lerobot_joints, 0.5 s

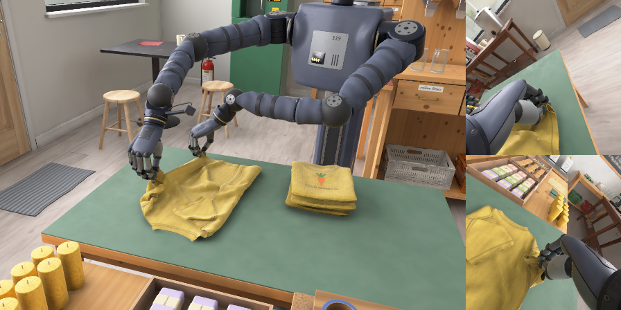R joints 79 30 -98 57 82 -39 19, 723 -206 75, -4 6 -100, 97 23 -2, 0, tips 19 50 120, 23 60 127, 4 51 123, -13 49 122, -28 51 109. L joints 57 -12 -86 70 37 -56 32, 450 -262 31, 0 0 -100, -58 81 0, 0, tips 13 -50 120, 25 -55 125, 3 -57 126, -11 -46 120, -28 -51 110. Torso joints 695. Base. Camera 1354 510 583, -74 -52 -43, -59 80 3
{"right_j1.pos": 79.1, "right_j2.pos": 30.4, "right_j3.pos": -97.7, "right_j4.pos": 56.8, "right_j5.pos": 81.6, "right_j6.pos": -38.5, "right_j7.pos": 19.4, "right_grip.pos": 0, "right_thumb_x.pos": 19.3, "right_thumb_y.pos": 50.1, "right_thumb_z.pos": 120.3, "right_index_x.pos": 22.7, "right_index_y.pos": 60.0, "right_index_z.pos": 126.6, "right_middle_x.pos": 4.2, "right_middle_y.pos": 51.1, "right_middle_z.pos": 123.4, "right_ring_x.pos": -12.5, "right_ring_y.pos": 49.3, "right_ring_z.pos": 121.6, "right_little_x.pos": -28.0, "right_little_y.pos": 51.5, "right_little_z.pos": 109.3, "left_j1.pos": 56.8, "left_j2.pos": -12.2, "left_j3.pos": -85.7, "left_j4.pos": 69.8, "left_j5.pos": 36.7, "left_j6.pos": -56.5, "left_j7.pos": 32.4, "left_grip.pos": 0, "left_thumb_x.pos": 12.9, "left_thumb_y.pos": -50.3, "left_thumb_z.pos": 119.6, "left_index_x.pos": 25.1, "left_index_y.pos": -54.6, "left_index_z.pos": 125.2, "left_middle_x.pos": 3.0, "left_middle_y.pos": -57.1, "left_middle_z.pos": 126.4, "left_ring_x.pos": -11.5, "left_ring_y.pos": -46.4, "left_ring_z.pos": 120.3, "left_little_x.pos": -27.5, "left_little_y.pos": -50.9, "left_little_z.pos": 109.6, "t1.pos": 695.3, "forward.pos": 0.0, "left.pos": 0.0, "turn_left.pos": 0.0}

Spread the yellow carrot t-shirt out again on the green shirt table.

{"right_j1.pos": 80.0, "right_j2.pos": 29.0, "right_j3.pos": -97.5, "right_j4.pos": 53.0, "right_j5.pos": 79.5, "right_j6.pos": -42.4, "right_j7.pos": 37.6, "right_grip.pos": 0, "right_thumb_x.pos": 19.6, "right_thumb_y.pos": 72.5, "right_thumb_z.pos": 107.1, "right_index_x.pos": 19.5, "right_index_y.pos": 35.8, "right_index_z.pos": 116.1, "right_middle_x.pos": 4.7, "right_middle_y.pos": 45.0, "right_middle_z.pos": 119.9, "right_ring_x.pos": -12.5, "right_ring_y.pos": 49.2, "right_ring_z.pos": 121.6, "right_little_x.pos": -27.9, "right_little_y.pos": 51.4, "right_little_z.pos": 109.3, "left_j1.pos": 57.0, "left_j2.pos": -12.8, "left_j3.pos": -85.5, "left_j4.pos": 69.6, "left_j5.pos": 36.7, "left_j6.pos": -56.8, "left_j7.pos": 32.5, "left_grip.pos": 0, "left_thumb_x.pos": 19.1, "left_thumb_y.pos": -71.4, "left_thumb_z.pos": 107.4, "left_index_x.pos": 19.6, "left_index_y.pos": -37.2, "left_index_z.pos": 116.9, "left_middle_x.pos": 4.4, "left_middle_y.pos": -45.1, "left_middle_z.pos": 120.6, "left_ring_x.pos": -11.7, "left_ring_y.pos": -45.5, "left_ring_z.pos": 120.1, "left_little_x.pos": -27.6, "left_little_y.pos": -51.5, "left_little_z.pos": 109.6, "t1.pos": 695.6, "forward.pos": 0.0, "left.pos": 0.0, "turn_left.pos": 0.0}
